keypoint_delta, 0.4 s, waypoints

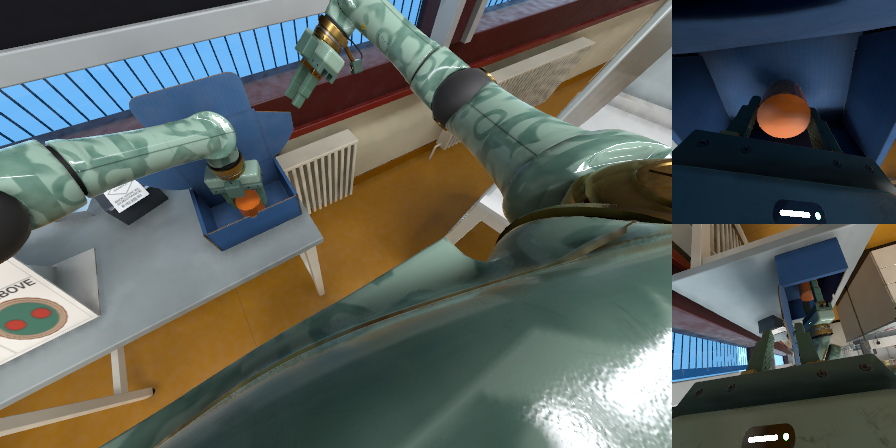R -95 305 505, -62 70 -35, 49 -1 -87, 30. L -226 482 337, 0 100 0, 98 0 18, 63. Base. Camera 1387, 0 87 49, 100 0 0

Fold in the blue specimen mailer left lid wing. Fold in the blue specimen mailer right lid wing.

R500500500500500500500500500 L501502500515500503483500498 B500500500
